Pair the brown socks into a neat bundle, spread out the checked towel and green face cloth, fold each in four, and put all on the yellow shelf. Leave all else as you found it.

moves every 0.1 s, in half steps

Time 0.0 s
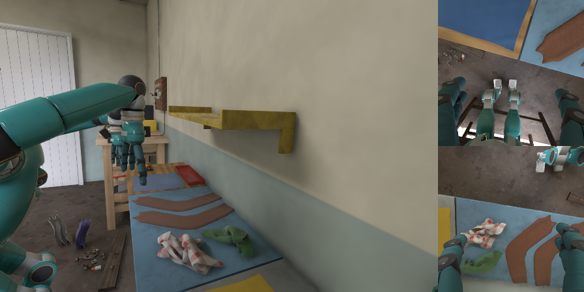C511 R443551398500600500441500580126t500425646i512574647m488574647e403520340 L392572484500600501560500420126t500575645i512426647m488426647e343523539

hold
B500499500
B501496498
B503491496
B504487494
B505482493
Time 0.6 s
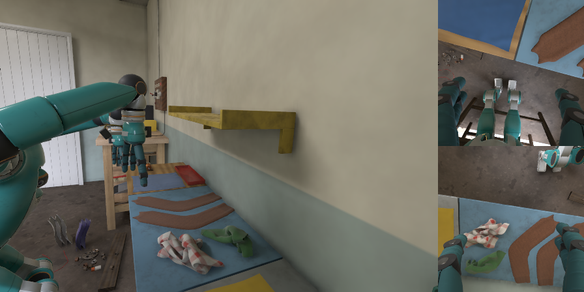C511 R445551394500600500441500581126t500425646i512574647m488574647e404520337 L395572481500600500559500420126t500575645i512426647m488426647e347523536

B506479491
B507475489
B508472488
B509469487
B509467486
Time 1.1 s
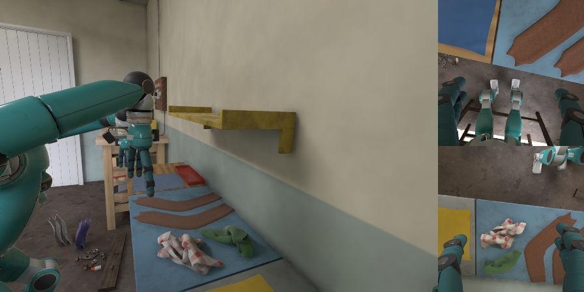C511 R455551379500600500445500583126t500425646i512574647m488574647e412520324 L409572468500600501556500417126t500575645i512426647m488426647e363523525

B510465485
B510463485
B511462484
B511462484
B511462483
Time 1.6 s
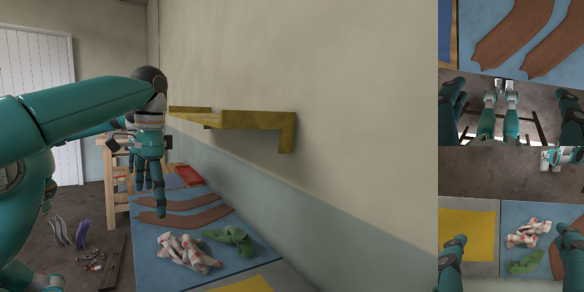C511 R468551357500600500450500586126t500425646i512574647m488574647e422520304 L427572448500600501551501414126t500575645i512426647m488426647e384523508

B510462484
B510463484
B510465485
B509467486
B509469487
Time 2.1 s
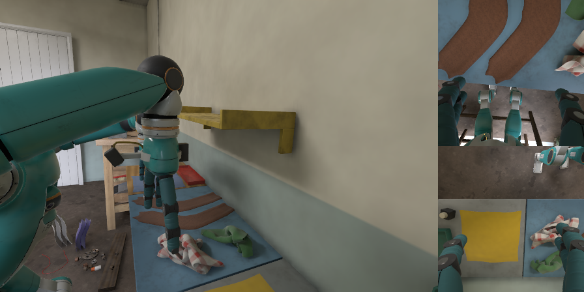C511 R480551334500600500455500589126t500425646i512574647m488574647e430520285 L444572428500600501546501411126t500575645i512426647m488426647e405523490

B508472488
B507476490
B506479491
B505483493
B504487494
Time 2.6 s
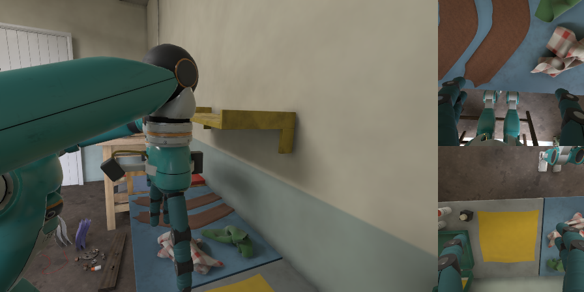C511 R486551319500600500458500591126t500425646i512574647m488574647e435520272 L454572414500600501543501410126t500575645i512426647m488426647e417523478

B502491496
hold
hold
hold
hold
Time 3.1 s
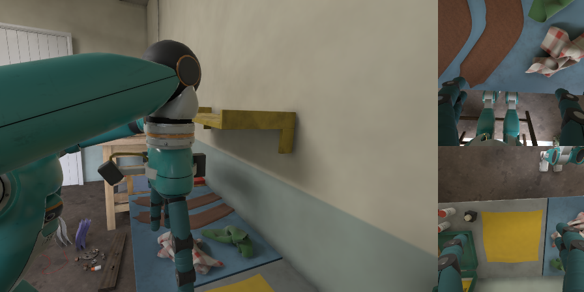C511 R487551317500600500459500591126t500425646i512574647m488574647e435520269 L455572412500600501542500409126t500575645i512426647m488426647e419523476

hold
hold
hold
L500500502500502500500t500499500i500501500m500501500
L501504510502512498500t500491500i500509500m500509500
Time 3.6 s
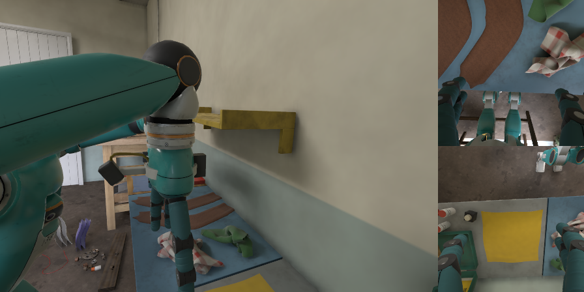C511 R487551317500600500459500591126t500425646i512574647m488574647e435520269 L455572412500600501541501409126t500574646i512427647m488427647e419523476

L501510520502524498500t500488500i500512500m500512500
L502516534504542496500t500489500i500511500m500511500
L503520546506556494500t500491500i500511500m500511500
L502524552506562494500t500493500i500511500m500511500
L502526552506564494500t500494500i500511500m500511500
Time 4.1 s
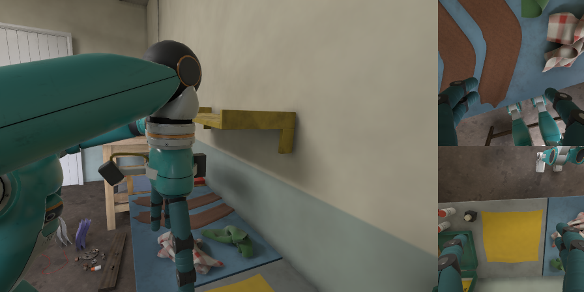C511 R487551317500600500459500591126t500425646i512574647m488574647e435520269 L456577423505600504496504400096t500558646i512445647m488445647e416527483

L502524554508566495500t500494500i500511500m500511500
L502524554508564495500t500494500i500511500m500511500
L504524554506564496500t500493500i500511500m500511500
L508526557504566498500t500492500i500511500m500511500
L516528559502564502500t500491500i500512500m500512500
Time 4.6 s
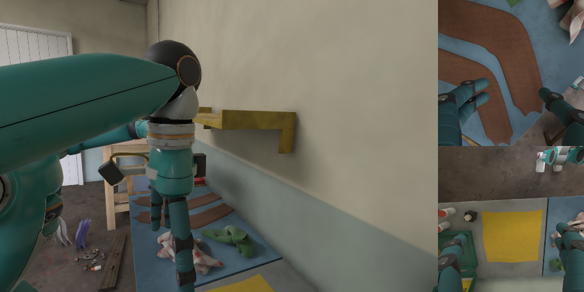C511 R487551317500600500459500591126t500425646i512574647m488574647e435520269 L458584438511599504440510421070t500549646i512461647m488461647e409532495

L522530564502566506500t500491500i500512500m500512500e474518532
L526532566501566510500t500491500i500505500m500505500e478514525
L524532564501564510500t500491500i500506500m500506500
L526532566501564510500t500489500
L524532562501562510500t500498499i500503499m500503499
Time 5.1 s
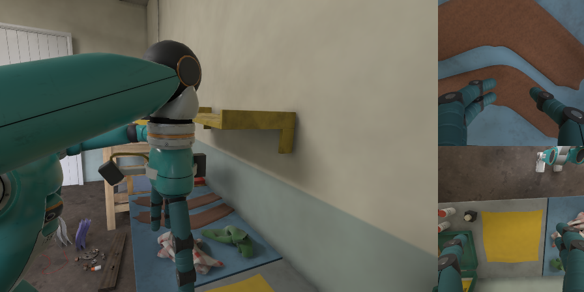C511 R487551317500600500459500591126t500425646i512574647m488574647e435520269 L464592455503600500405503469046t500535646i512471647m488471647e404537501

L519524547500550506500t500487497i500511497m500511497
L512516531500534504500t500497500i500501500m500501500
L507506517502518502500t500488498i500508499m500508499
L502502504t500500501i500495501m500495501
L500500500
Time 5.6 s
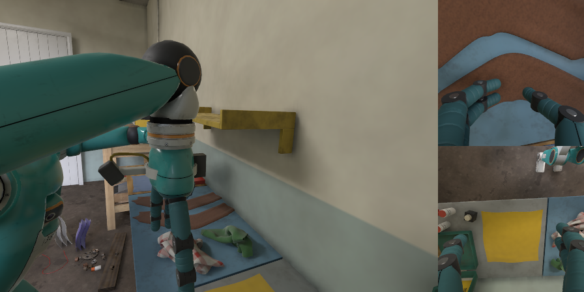C511 R487551316500600500459500591126t500425646i512574647m488574647e435520269 L466595461500600500401500490033t500526645i512476646m488476646e404540501

Lm500495501
L500502500
L500512500
L500526500
L500538500
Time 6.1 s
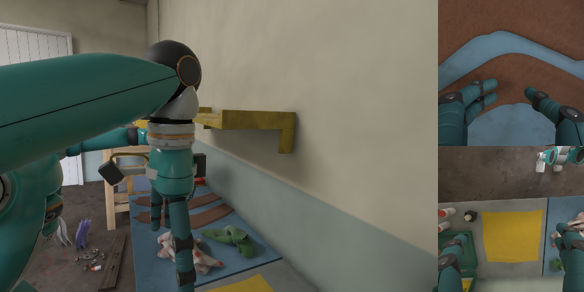C511 R487551317500600500459500591126t500425646i512574647m488574647e435520269 L466599461500600500401500490039t500529645i512472646m488472647e404541501

L500542498
L500534498
L500520500
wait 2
Lm500499500
hold
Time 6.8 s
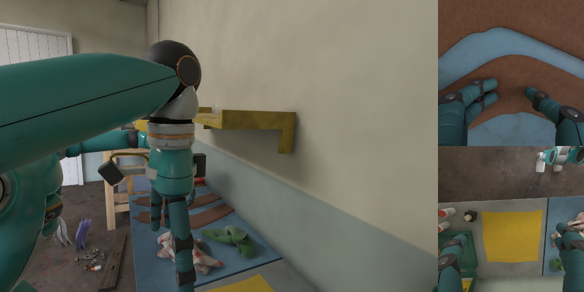C511 R487551316500600500459500591126t500425646i512574647m488574647e435520269 L466604461500600500401500490039t500529645i512472646m488472646e404544501

Lt500496500i500503501m500504500
Lt500495500i500504500
hold
Lt500495500i500505500m500505500
Lt500495500
Li500504500m500504500
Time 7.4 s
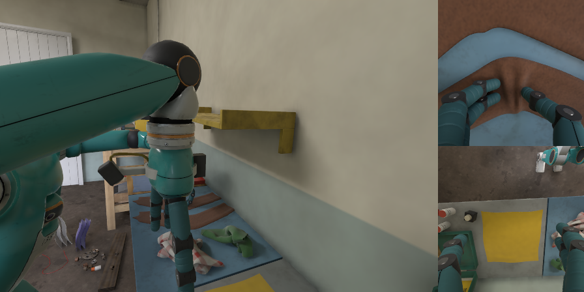C511 R487551316500600500459500591126t500425646i512574647m488574647e435520269 L466604461500600500401500490028t500523645i512477646m488478646e404544501

Lt500495500i500504500m500504500
Lt500495500i500504500m500504500
Li500504500m500504500
Lt500496500i500504500m500504500
Lt500496500i500504500m500504500
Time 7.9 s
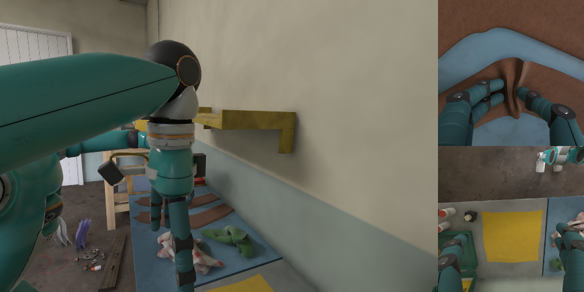C511 R487551316500600500459500591126t500425646i512574647m488574647e435520269 L466604461500600500401500490017t500517645i512482646m488483646e404544501

Lt500496500i500504500m500504500
Lt500496500i500504500m500504500
Lt500496500i500504500m500504500
Lt500496501i500504501m500504501
Lt500496501i500504501m500504501
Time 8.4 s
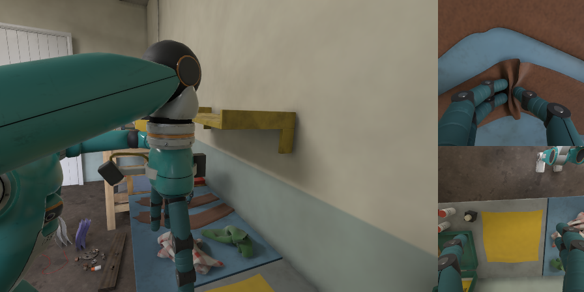C511 R487551316500600500459500591126t500425646i512574647m488574647e435520269 L466604461500600500401500490006t500511645i512487646m488488646e404544501

Lt500496500i500504500m500504500
Lt500495500i500505500m500506500
Lt500494500i500505500m500506500
Lt500499500i500505500
Li500506499
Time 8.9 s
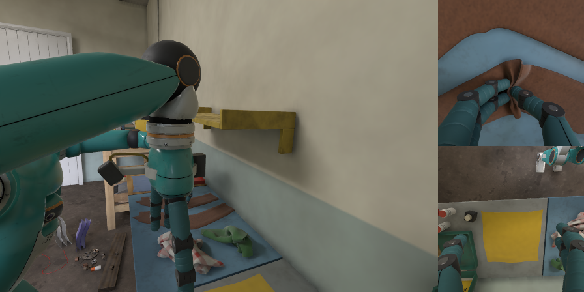C511 R487551316500600500459500591126t500425646i512574647m488574647e435520269 L466604461500600500401500490000t500509647i512492647m488492648e404544501

Li500507499m500502499
Li500507499
Lt500497499i500505499m500503499
Lt500490496i500507497m500509497
Lt500483492i500512494m500514494
Lt500478488i500516491m500518491
hold
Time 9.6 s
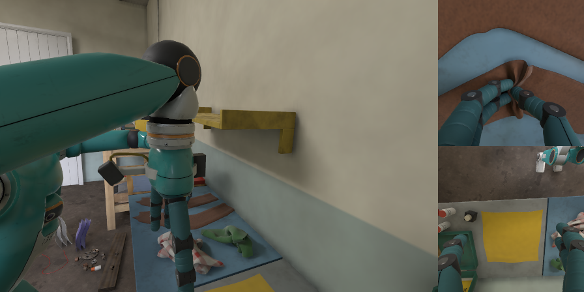C511 R487551316500600500459500591126t500425646i512574647m488574647e435520269 L466604461500600500401500490000t500508646i512495647m488494647e404544501

Li500515492m500516492
hold
Lt500480489
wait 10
L498496502500500498500
L498482500
L498462500500500496500
L494444496503500492500
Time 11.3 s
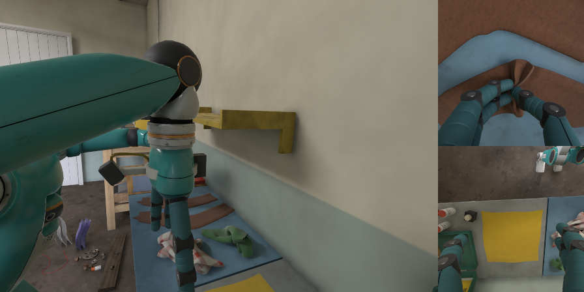C511 R487551317500600500459500591126t500425646i512574647m488574647e435520269 L466599461503600501401503490000t500508646i512495647m488494647e403542502

L477430486501498486500
L460424473499498480500
L442418462497498478500
L431414455494496478500e454454529
L427412453494496478500e454450523
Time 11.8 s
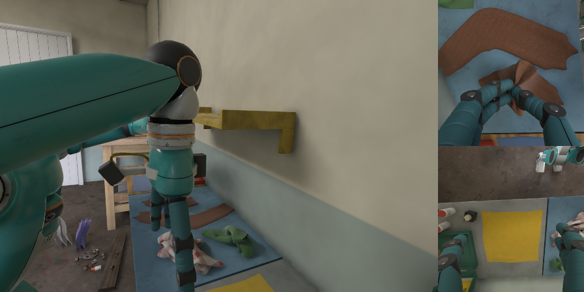C511 R487551317500600500459500591126t500425646i512574647m488574647e435520269 L453577452522597499403522487000t500508646i512495647m488494647e394532508

L427412451494496476500
L429414451494496476500
L431420453494496478500
L446436464495498484500
L464456475495498492500
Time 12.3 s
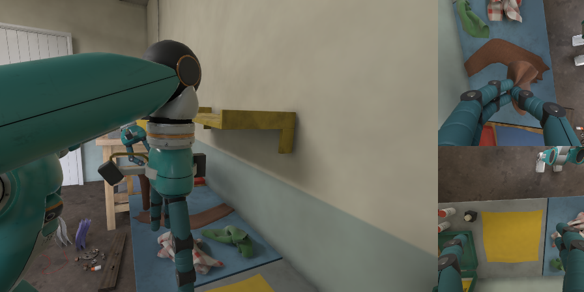C511 R487551316500600500459500591126t500425646i512574647m488574647e435520269 L436557441542591496410541483000t500507645i512495647m488494647e385520511

L483478487496498496500
hold
L500500500
hold
hold
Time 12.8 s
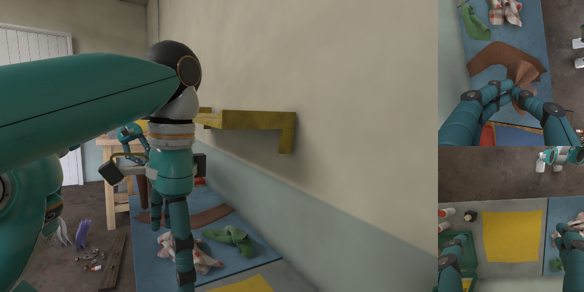C511 R487551317500600500459500591126t500425646i512574647m488574647e435520269 L435555440543590495411541481000t500507645i512495647m488494647e384519511

hold
hold
hold
hold
hold
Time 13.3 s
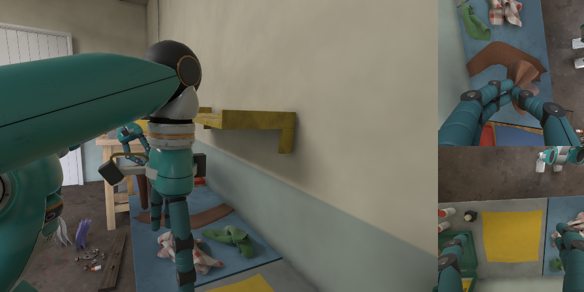C511 R487551317500600500459500591126t500425646i512574647m488574647e435520269 L435555440543590495411541481000t500507645i512495647m488494647e384519511

hold
hold
hold
L511514493500500504500
L523530484502500506500
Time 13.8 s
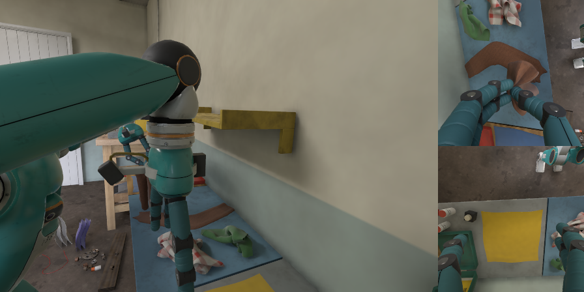C511 R487551317500600500459500591126t500425646i512574647m488574647e435520269 L436557439541591495410540481000t500507645i512495647m488494647e386519510

L538552474501500510500e550516473
L550568469501500514500
L558576472501500516500
L564578478501500516500
L569576485503500516500
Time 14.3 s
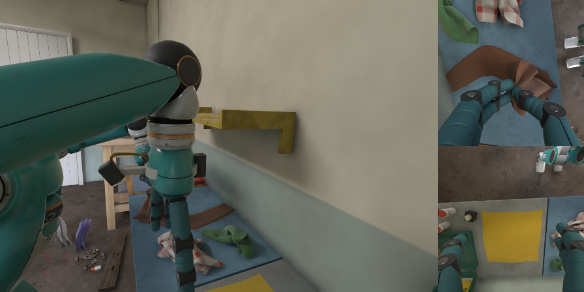C511 R487551317500600500459500591126t500425646i512574647m488574647e435520269 L451576432528596496405527482000t500507645i512495647m488494647e401528502

L571574489503500516500
L573576491503500516500
L571572491501500518500
L567566490501500518500
L561558492503500516500
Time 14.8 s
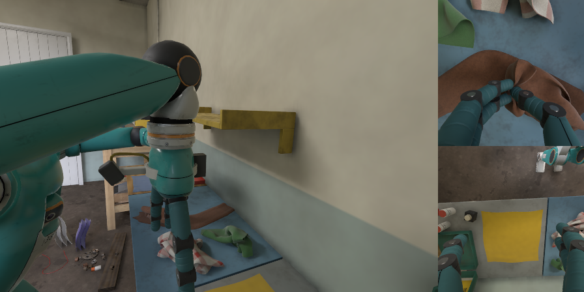C511 R487551317500600500459500591126t500425646i512574647m488574647e435520269 L469595429510599498402510482000t500507645i512495647m488494647e414539489

L551548493503500516500
L540540495501500514500
L530528496501500510500
L520518497502500506500
L510508499
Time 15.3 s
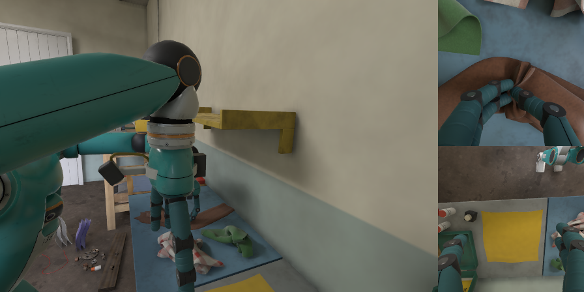C511 R487551317500600500459500591126t500425646i512574647m488574647e435520269 L478603428499600500402499482000t500507645i512495647m488494647e421544477

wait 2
L500502500
L502500500t500488493i500507495m500508495
Lt500508499i500489500m500490500
L500500500t500525500i500477500m500477500
Lt500529501i500474501m500474501
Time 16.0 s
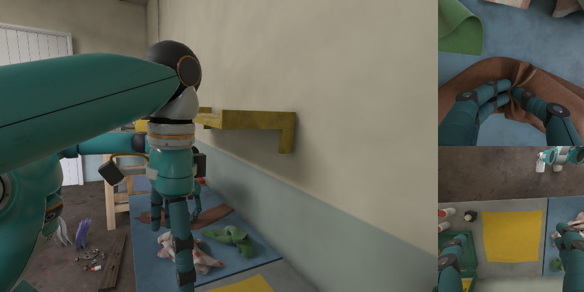C511 R487551317500600500459500591126t500425646i512574647m488574647e435520269 L478603428500600500402500482009t500514645i512488646m488487646e421544476

Lt500529500i500476500m500476500
Lt500520499i500486500m500487500
Lt500513499i500494500
Lt500507499i500498500m500499500
Lt500502500
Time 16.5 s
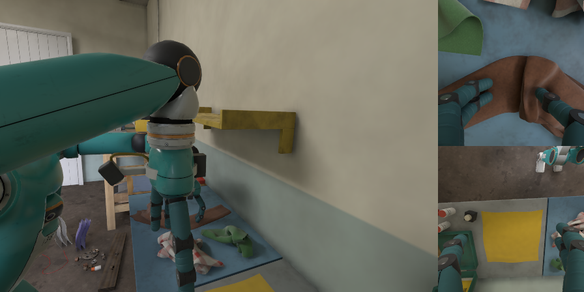C511 R487551317500600500459500591126t500425646i512574647m488574647e435520269 L478603428500600500402500482062t500545644i512465647m488465647e421544477

Lt500499500
Lt500493501
Lt500492501
Lt500498501i500502500m500502500
L500506500500500506500t500495501i500505500m500505500
L502512500497500512500t500495500m500505500
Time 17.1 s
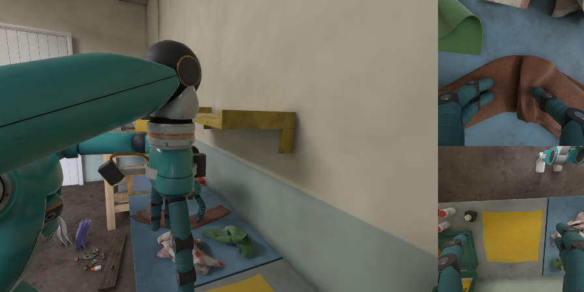C511 R487551317500600500459500591126t500425646i512574647m488574647e435520269 L478603428498600500402498482056t500540646i512466647m488466647e422544476

L502510500497500512500t500495500i500505500m500505500
L500508500t500495500i500505500m500505500
L496508500t500495500i500505500m500505500
L494508500t500495500i500505500m500505500
L494508500t500495500i500505500m500505500
